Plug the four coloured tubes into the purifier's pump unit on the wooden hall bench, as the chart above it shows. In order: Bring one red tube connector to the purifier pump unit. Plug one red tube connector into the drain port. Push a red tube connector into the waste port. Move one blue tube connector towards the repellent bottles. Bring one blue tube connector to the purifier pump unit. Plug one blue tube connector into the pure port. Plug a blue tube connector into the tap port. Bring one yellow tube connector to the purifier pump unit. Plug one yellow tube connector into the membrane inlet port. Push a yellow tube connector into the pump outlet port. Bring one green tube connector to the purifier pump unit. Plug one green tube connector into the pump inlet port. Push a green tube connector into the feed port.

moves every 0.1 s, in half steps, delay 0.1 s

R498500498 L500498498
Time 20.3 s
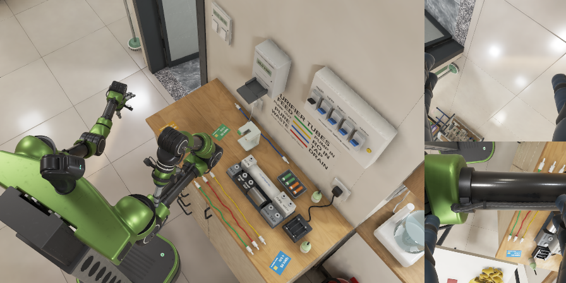C561 R463822384500600500553500585126t500426646i512574647m488574647e496843428 L376968571510588547450545426126t500575645i512426647m488426647e358906474

R498498498 L500496498
R498492498e500496500 L500490498e502488502
R501482496e500486500 L498480498e502480502
R501470496e500476500 L498470498e502468502
R499460496e500466500 L498460498e502458502
R498450498e500456500 L498450498e501450504
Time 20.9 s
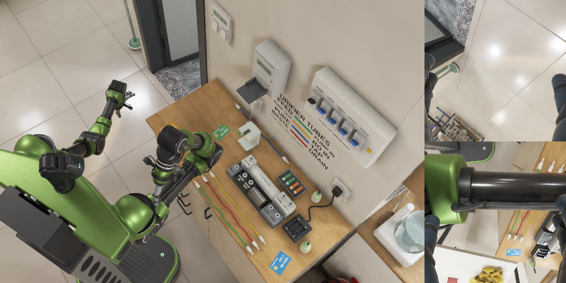C561 R463818384500600500553500585126t500426646i512574647m488574647e496839428 L376964571510588547450545426126t500575645i512426647m488426647e358902474

R498442498e500446502 L500440498e502444502
R498432498e500436502 L500430498e502442502
R498434498e500440500 L500434498e502442502
R499440496e500444500 L500438498e502442502
R501444496e500450500 L498444498e501442504
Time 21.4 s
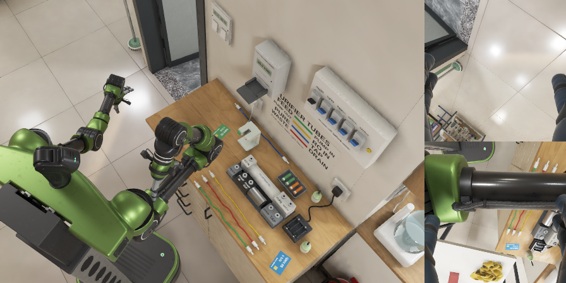C561 R463806384500600500553500585126t500426646i512574647m488574647e496827428 L376952571510588547450545426126t500575645i512426647m488426647e358892474

R500444498e500450500 L500442498e501442504
R500442498e500448500 L498442498e501442504
R498444498e498450500 L500442498e501442504
R499446496e498452500 L498444498e501442504
R499446496e498450500 L500442498e501442504
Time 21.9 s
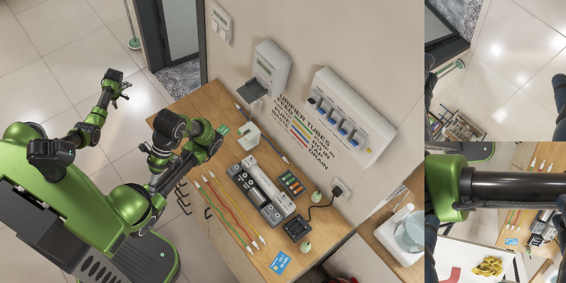C561 R463795384500600500553500585126t500426646i512574647m488574647e496816428 L376941571510588547450545426126t500575645i512426647m488426647e358881474

R499446496e500450500 L500444498e501442504
R498446498e498450500 L500444498e501442504
R498446498e498452500 L498444498e501442504
R498446498e498452500 L498444498e501440504
R499444496e500448500 L498442498e501440504
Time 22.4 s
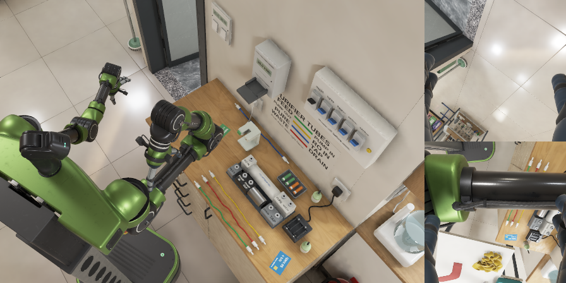C561 R463784384500600500553500585126t500426646i512574647m488574647e496805428 L376930571510588547450545426126t500575645i512426647m488426647e358870474

R499444496e500448500 L500442498e501440504
R499446496e500450500 L500444498e501440504
R501444496e500448500 L500442498e501440504
R500442498e500446500 L500440498e501440504
R498444498e500448500 L498442498e501440504
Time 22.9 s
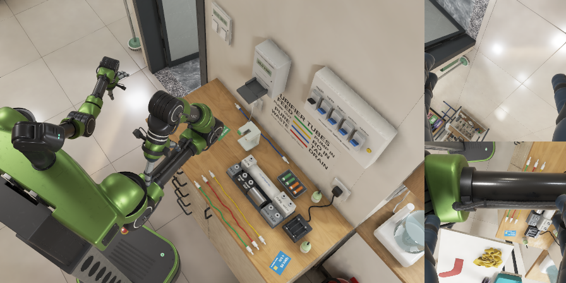C561 R463773384500600500553500585126t500426646i512574647m488574647e496794428 L376919571510588547450545426126t500575645i512426647m488426647e358859474

R498444498e498448502 L498442498e501440504
R499444496e498450502 L498444498e501440504
R499442496e500448500 L498440498e501440504
R499444496e500448500 L500442498e501440504
R499444496e500450500 L500442498e501440504
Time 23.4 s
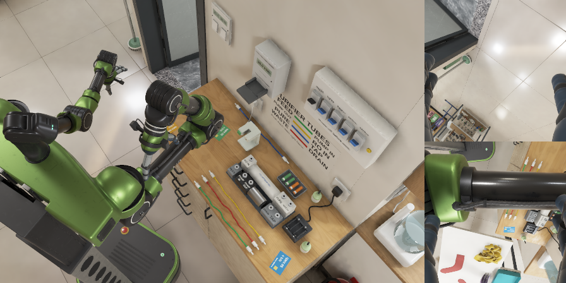C561 R463762384500600500553500585126t500426646i512574647m488574647e496783428 L376908571510588547450545426126t500575645i512426647m488426647e358848474

R499444496e498448500 L500442498e501440504
R498444498e498450500 L500442498e501440504
R498444498e498450500 L498442498e501440504
R498446498e498452500 L498444498e501440504
R499452496e498458500 L498452498e501440504
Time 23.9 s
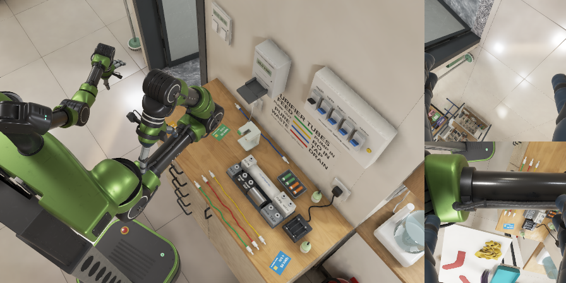C561 R463751384500600500553500585126t500426646i512574647m488574647e496772428 L376897571510588547450545426126t500575645i512426647m488426647e358837474

R499462496e498468500 L500460498e501446504
R499474496e500478500 L500470498e501458504
R501484496 Le501474504
hold
hold
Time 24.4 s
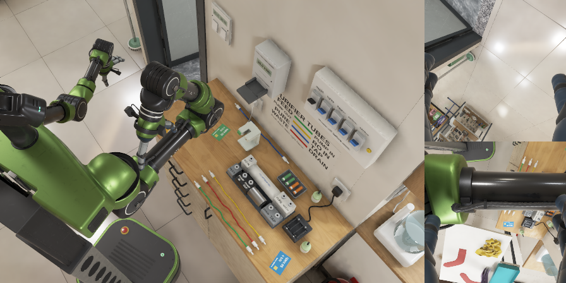C561 R463746384500600500553500585126t500426646i512574647m488574647e496767428 L376892571510588547450545426126t500575645i512426647m488426647e358830474

hold
hold
B500497498
B499487489
B498473476
L507492491 B497460465
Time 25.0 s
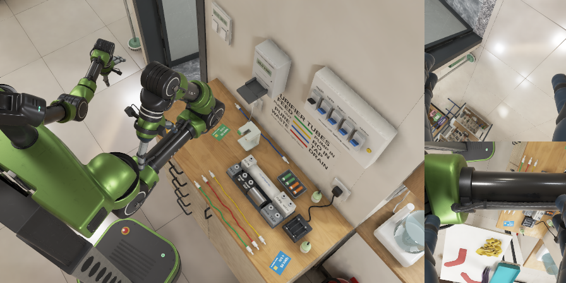C561 R464745381501600499555500584126t500426646i512574647m488574647e503766420 L382893570512588546448545427126t500575645i512426647m488426647e367830471

B496451458
B495449456
R501500492 B496455460
B497466470
B498482484
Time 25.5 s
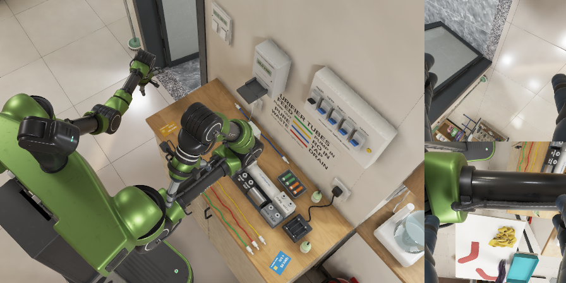C561 R489746349499600501566500575126t500427646i512574647m488574647e528766387 L435891549517588545437545436126t500575645i512426647m488426647e401830457

hold
hold
hold
hold
hold
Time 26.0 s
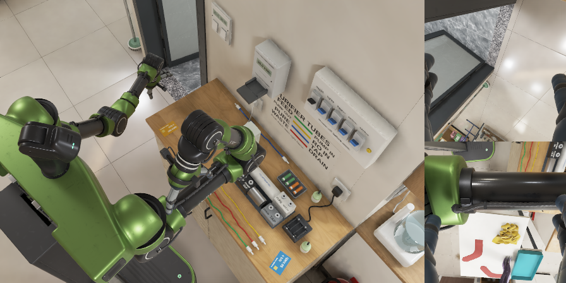C561 R486745350500600499567500574126t500426646i512574647m488574647e528766385 L436892550519588544437545437126t500575645i512426647m488426647e402830456

hold
hold
hold
hold
hold
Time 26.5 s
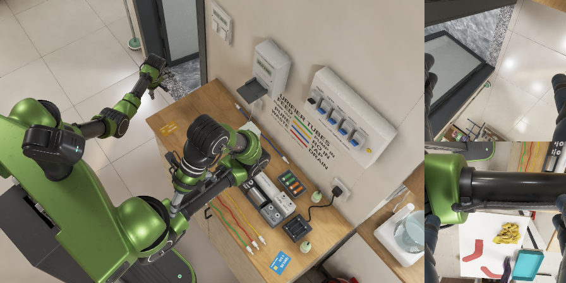C561 R488746347500600500568500574126t500427646i512574647m488574647e529766385 L438891548518588544437545437126t500575645i512426647m488426647e402830456

hold
hold
hold
R509492493490500511500t500503499i500495500m500495500 L512496469500502498500t500495500i500505500m500505500
R515482496479498521500t500510499i500488500m500488500 L521496446501504496500t500488500i500512500m500512500
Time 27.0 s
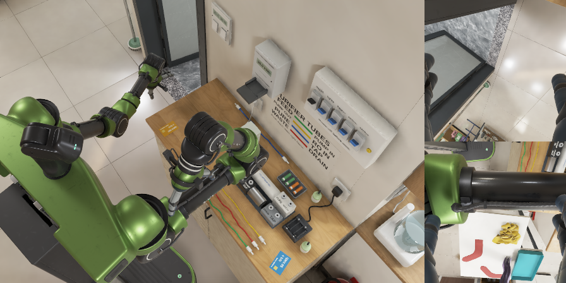C561 R488745348500600500568500574126t500427646i512574647m488574647e528767385 L438892548518588544437545437126t500575645i512426647m488426647e402830456

R521476495470498530500t500511500 L530496425501504496500t500488500i500512500m500512500
R523476491465496534500t500511499i500490499m500490499 L535494418501504494500t500489500i500511500m500511500
R522476487465496534500t500511500i500489500m500489500 L538494414501506494500t500489500i500511500m500511500
R520476485465498534500t500511500i500489500m500489500 L536494414501506494500t500489500i500511500m500511500
R520474485465498534500t500512500i500488500m500488500 L536494414503506492500t500489500i500511500m500511500
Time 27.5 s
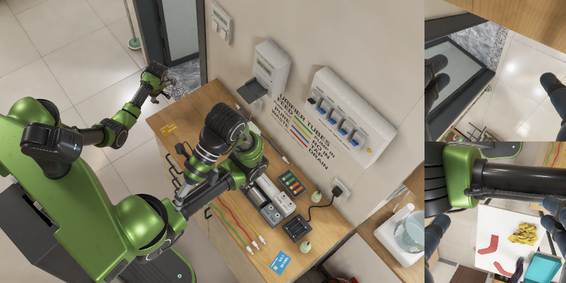C561 R492741346480596479563529572097t500443646i512556647m488556647e529777382 L444891534523587544436547439096t500558646i512444647m488444647e401839443

R518474484465498536500t500511500i500489500m500489500 L534494414503506492500t500489500i500511500m500511500
R519474482465498536500t500511500i500489500m500489500 L536494414505506491500t500489500i500511500m500511500
R519472482465498536500t500512500i500488500m500488500 L536494414505506491500t500489500i500511500m500511500
R519472480465498536500t500512500i500488500m500488500 L536496414505506491500t500489500i500512500m500512500
R519470480465498536500t500512500i500488500m500488500 L536496414505508491500t500489500i500512500m500512500
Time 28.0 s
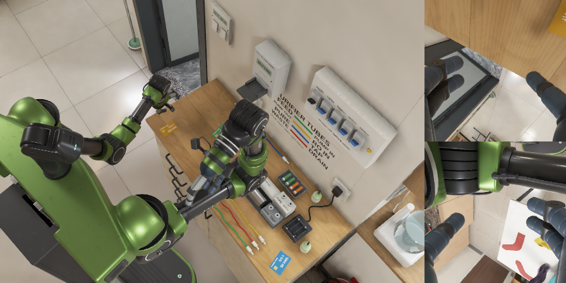C561 R495735343458580457551560562063t500460646i512540647m488540647e529788378 L452890517529584546437553443064t500541646i512460647m488460647e398846430

R519468478465498536500t500512500i500488500m500488500 L536496414503508490500t500488500i500512500m500512500
R519466480463498535500t500505499i500496499m500496499 L534494414503506490500t500488500i500512500m500512500
R521464481463498535500t500516495i500488497m500488497 L534494414503506490500t500497499i500502499m500502499
R521464481463498535500t500503499i500498499m500498499 L536494414503506490500t500490497i500508498m500508498
R523462481465498534500t500513497i500490498m500490498 L536496416501506490500t500496500i500504500m500504500
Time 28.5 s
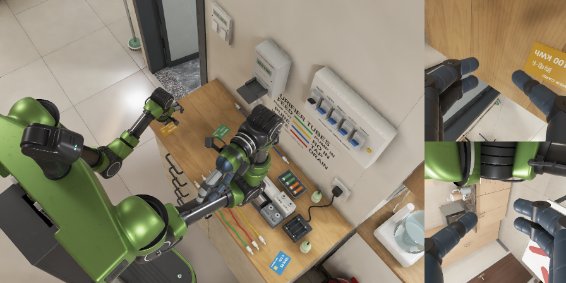C561 R499728339442555440533583544032t500477644i512525645m488525645e527799373 L460889500536581547438558448037t500527646i512474647m488474647e394850419

R523462481465498534500t500496503i500501502m500501502 L536496416501506492500
R524460483463496533500t500505499i500495500m500495500 L536496416501506492500t500500501i500500501m500500501
R526460485463496535500t500493502i500503501m500503501 L536494416499506492500t500487496i500510497m500510497
R528458486463496535500i500502501m500502501 L534494416499506494500t500499500i500501500m500501500
R528458488463498535500 L534494416499506494500t500491497i500508498m500508498
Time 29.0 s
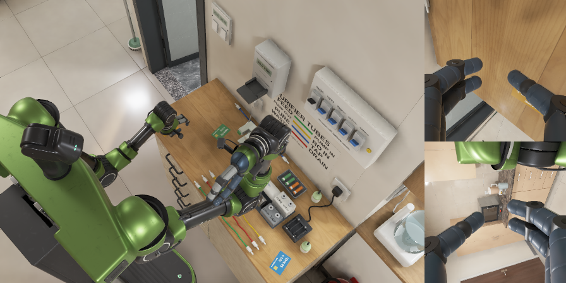C561 R504720335434524429511597522027t500478644i512522646m488522646e525808367 L467888484542578546439562450019t500518644i512481646m488481646e390852411

R530458488463498535500 L534496416499506494500t500505502i500497501m500497501
R532458490463496535500i500501500m500501500 L536496414499506494500i500498501m500498501
R533458492463496535500 L536494416499506494500
R533458494463494533500 L536496416497506495500
R537460497463494533500 L536494416497506495500
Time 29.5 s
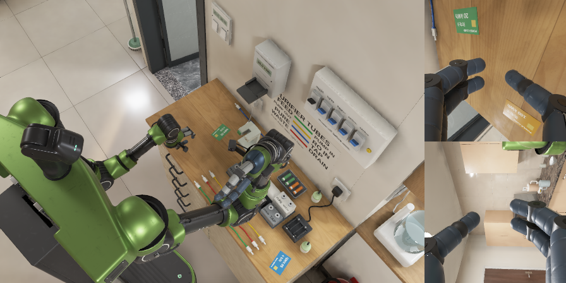C561 R511711333434489426487599497034t500474645i512525647m488525647e522817360 L475888467547577544439564452023t500521645i512480646m488480646e388853406

R538462499463494533500 L536494416496506497500
R538464501463494533500 L536496416496506497500
R540466503463494535500 L536496416
R542468506463494535500 L536496416498506498500
R541470508463492535500 L534494416498506498500
